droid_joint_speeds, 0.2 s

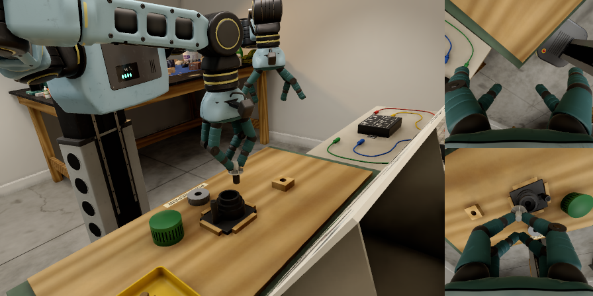R joints 108 43 -110 108 -80 78 7, 454 -152 117, 1 1 -100, -58 -81 -1, 7, tips 19 -12 131, 19 11 131, -19 6 130, -19 -5 130. L joints 84 47 -75 113 -90 101 -89, 428 153 158, 0 -1 -100, -91 -42 0, 112, tips 19 83 123, 19 -82 123, -19 -39 131, -19 38 131. Torso joints 667. Base. Camera 702 -604 346, -47 80 -37, 88 46 -10

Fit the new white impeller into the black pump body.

[0.00, 0.19, -0.04, 0.13, -0.07, 0.00, -0.04, 1.00, 0.000, 0.000, 0.000, 0.000, 0.000, 0.000, 0.000, 0.000, 0.000, 0.000, 0.000, 0.000, 0.00, 0.00, 0.00, -0.01, 0.00, 0.00, 0.00, 0.00, 0.000, 0.000, 0.000, 0.000, 0.000, 0.000, 0.000, 0.000, 0.000, 0.000, 0.000, 0.000, 0.000, 0.000, 0.000, 0.00]
